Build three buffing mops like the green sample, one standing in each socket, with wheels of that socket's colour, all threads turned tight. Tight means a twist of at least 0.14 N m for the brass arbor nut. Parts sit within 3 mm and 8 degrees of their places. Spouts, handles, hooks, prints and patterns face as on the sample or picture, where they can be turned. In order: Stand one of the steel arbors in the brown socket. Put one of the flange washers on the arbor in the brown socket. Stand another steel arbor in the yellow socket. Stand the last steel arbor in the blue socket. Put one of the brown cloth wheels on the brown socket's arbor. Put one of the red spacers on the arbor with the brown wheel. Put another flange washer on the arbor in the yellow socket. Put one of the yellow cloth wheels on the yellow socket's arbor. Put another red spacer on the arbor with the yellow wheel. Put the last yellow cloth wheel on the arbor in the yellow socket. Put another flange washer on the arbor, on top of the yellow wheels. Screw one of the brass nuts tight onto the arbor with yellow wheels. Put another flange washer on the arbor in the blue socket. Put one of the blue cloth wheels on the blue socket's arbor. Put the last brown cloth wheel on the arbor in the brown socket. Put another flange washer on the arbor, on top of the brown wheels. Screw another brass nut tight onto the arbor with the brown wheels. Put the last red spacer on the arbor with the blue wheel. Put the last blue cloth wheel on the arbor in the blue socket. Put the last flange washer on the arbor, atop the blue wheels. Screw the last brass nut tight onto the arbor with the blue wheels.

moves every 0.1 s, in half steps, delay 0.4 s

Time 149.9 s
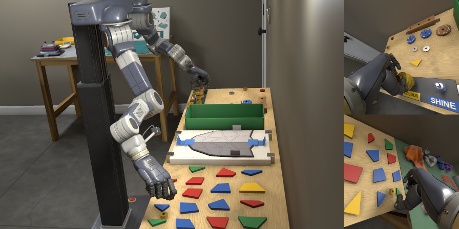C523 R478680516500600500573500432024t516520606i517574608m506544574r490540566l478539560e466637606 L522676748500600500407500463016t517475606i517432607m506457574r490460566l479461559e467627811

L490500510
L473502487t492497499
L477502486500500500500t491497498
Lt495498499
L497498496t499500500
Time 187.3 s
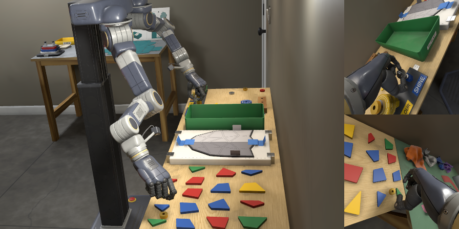C523 R478680516500600500573500432024t516520606i517574608m506544574r490540566l478539560e466637606 L514682725494600494427500569015t517474606i517433608m507456564r490457557l478458551e479607819

hold
hold
hold
Lt500498500i501504498
Lt500499500i500501499
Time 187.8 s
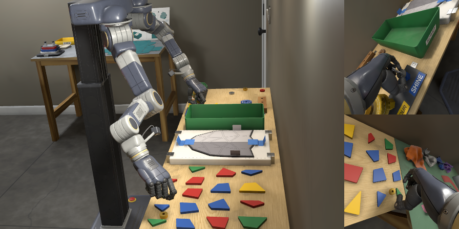C523 R478680516500600500573500432024t516520606i517574608m506544574r490540566l478539560e466637606 L514688725494600494427500569015t517474606i517433608m507456564r490457557l478458551e478611818

Lt500501500i500499500
Lt500502500i500498500
Lt500504501i500497500
Lt499505501i499496500
Lt498511502i498488502m500501505r500500503l501502502
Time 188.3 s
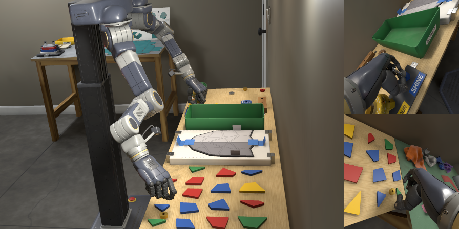C523 R478680516500600500573500432024t516520606i517574608m506544574r490540566l478539560e466637606 L514688725494600494427500569015t517474607i517433608m507456564r490457557l478458551e478611818

Lt497513509i498485510m500500506r500502506l500501502
Lt498510508m500500506r500501504l501502505
Lm500500506r500503504l500500504
Lt500502502r500502504l500501503
Lt499501501l500500502
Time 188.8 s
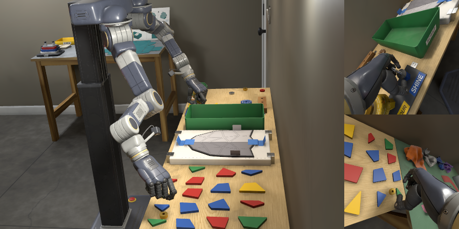C523 R478680516500600500573500432024t516520606i517574608m506544574r490540566l478539560e466637606 L514688725494600494427500569028t516483609i516424610m507456566r490457558l478459552e478611818

L498498500t501501501l500500502
L498484500m500500501r500499501e513484502
L498464500t501500500r500499501e516472507
L500442502l501500501
L504428501
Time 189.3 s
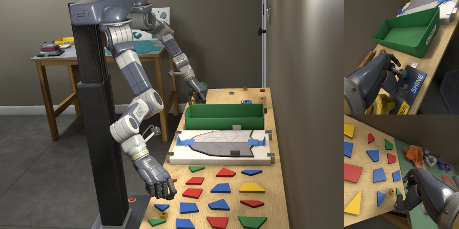C523 R478680516500600500573500432024t516520606i517574608m506544574r490540566l478539560e466637606 L514688725494600494427500569041t514491617i515415618m507456573r490461565l478460557e478611818

L529438501500504500500
L559462502500506500500l500501501
L581492500500506500500
L591514498500508500500
L595522499500508500500
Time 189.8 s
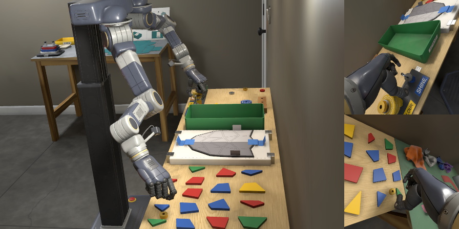C523 R477680516500600500573500432024t516520606i517574608m506544574r490540566l478539560e466637606 L517673725494600494428500569041t515491617i515415618m507456574r490460566l479460559e484598820

Re500500502 L589524500498506500500e584430434
L563516501498504500500e563438442
L535506502500502498500e537464457
L519506503500502498500e528472463
L519506503e529468458
